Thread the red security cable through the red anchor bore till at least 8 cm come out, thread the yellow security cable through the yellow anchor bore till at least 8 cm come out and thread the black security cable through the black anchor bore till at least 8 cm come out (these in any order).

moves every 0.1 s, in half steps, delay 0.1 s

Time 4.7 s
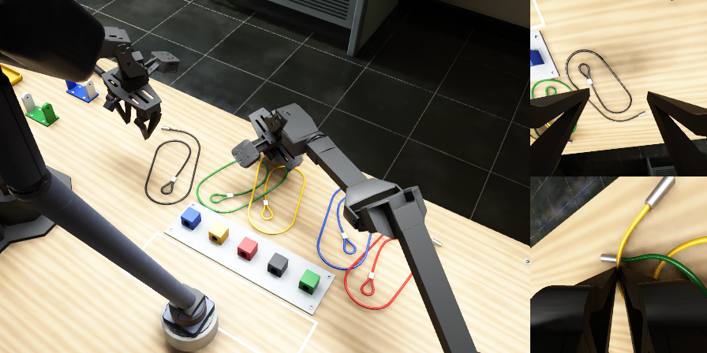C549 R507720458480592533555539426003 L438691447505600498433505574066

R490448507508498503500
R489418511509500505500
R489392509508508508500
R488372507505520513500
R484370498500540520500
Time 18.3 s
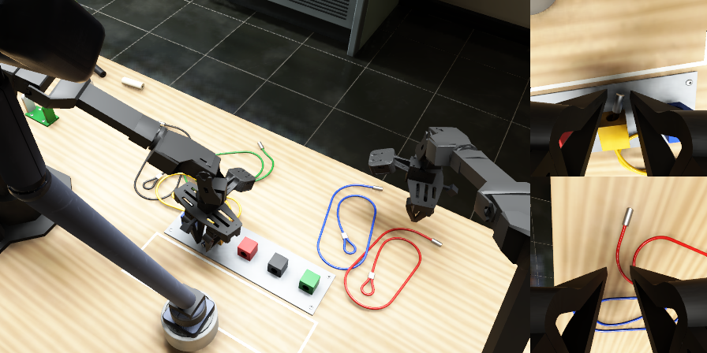C549 R581710409496600495468494406026 L476719393496599488430506571026

hold
hold
hold
hold
hold
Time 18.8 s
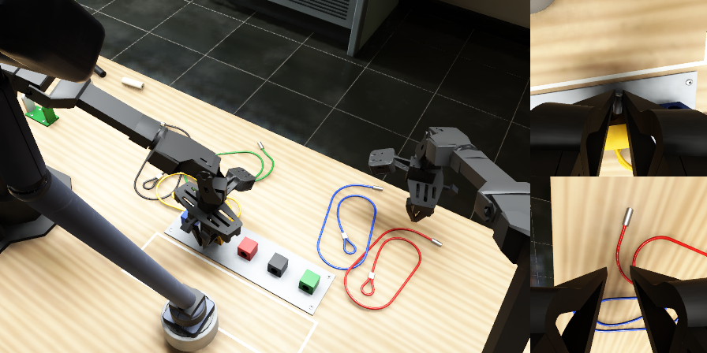C549 R581710409496600495468494406026 L476719393496599488430506571009

hold
L505492502
L502484495497500497500
L497476488494502496500
L485472480490508496500
L468470477485516495500
L451470477482528493500
L438472481477538492500
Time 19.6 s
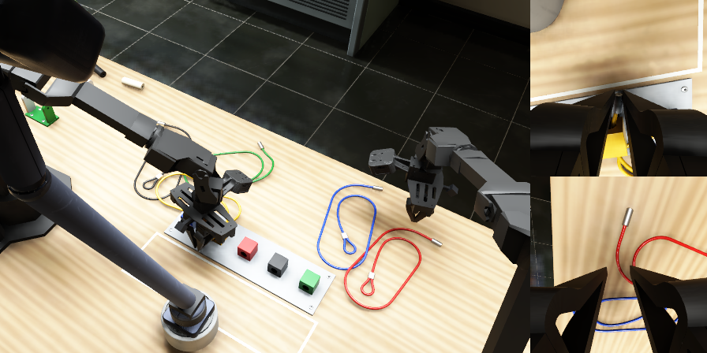C549 R581710409496600495468494406026 L471718391494598482435510575009

L425474482476546490500
L417474483474550489500
L412478487476550489500
L405482492477548488500
L399486497480544489500
